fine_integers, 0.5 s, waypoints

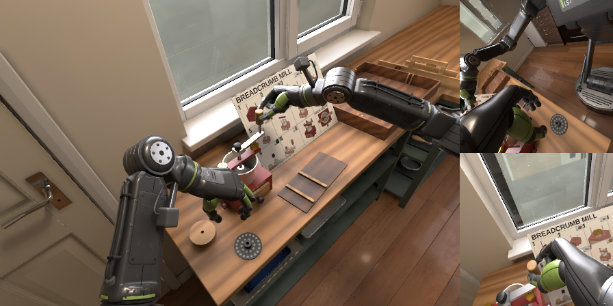R 673 -202 262, 39 68 -63, 86 -50 -1, 8, tips 15 31 124, 15 64 125, 7 45 62, -10 42 56, -22 42 51. L 498 62 226, 1 0 -100, 46 89 0, 39, tips 14 -20 125, 24 -73 126, 6 -74 125, -10 -40 66, -21 -39 59. Base. Camera 236 195 682, 62 -38 -69, -62 -77 -13
67330,-20237,26157,-21664,-12392,-10320,841,1492,3132,12426,1529,6408,12495,658,4536,6245,-1040,4238,5608,-2183,4160,5124,49752,6225,22608,7349,30444,-27,3857,1441,-2000,12479,2410,-7343,12572,606,-7370,12527,-969,-4004,6582,-2134,-3887,5917,0,0,0

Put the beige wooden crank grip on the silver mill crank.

67380,-20444,25390,-21801,-12458,-10144,0,1620,3951,12230,1642,5602,12291,657,4456,6301,-1014,4228,5608,-2111,4071,5205,49753,6225,22603,7354,30440,-39,3889,1459,-2010,12481,2415,-7393,12548,630,-7421,12533,-979,-4034,6578,-2129,-3898,5849,10,-7,1
